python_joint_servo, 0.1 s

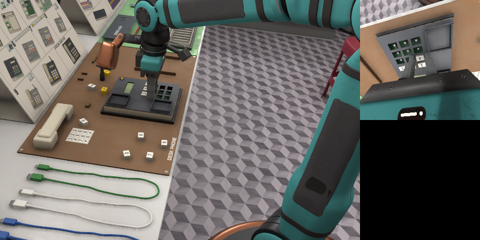R joints 15 -9 122 0 67 -34, 521 -124 37, 0 0 -100, -33 94 0, 26. Camera 49 745 635, 33 -75 -57, -89 -45 8
arm.servo_j([0.263, -0.158, 2.122, -0.002, 1.175, -0.602])
arm.gripper.move(0.026)

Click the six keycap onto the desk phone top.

arm.servo_j([0.256, -0.152, 2.091, -0.002, 1.200, -0.643])
